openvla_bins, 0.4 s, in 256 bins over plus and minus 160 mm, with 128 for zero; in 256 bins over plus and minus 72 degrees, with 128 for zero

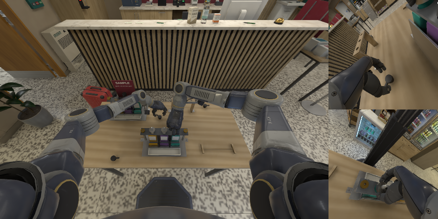R 70 115 627, 0 61 79, -29 76 -59, 30, tips 14 23 125, 24 67 126, 6 69 126, -10 40 66, -21 39 60. L -36 37 816, 0 61 79, -97 20 -16, 48, tips 15 -15 124, 24 -78 126, 7 -78 126, -10 -40 66, -21 -39 59. Base. Head 0 52. Camera 720, 0 -61 -79

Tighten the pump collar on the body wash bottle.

129 128 128 128 182 199 34 130 142 123 127 121 126 127 121 125 128 128 125 129 128 126 128 128 128 128 128 128 128 128 128 128 128 128 128 128 128 128 128 128 128 128 128 128 128 128 128 128 128
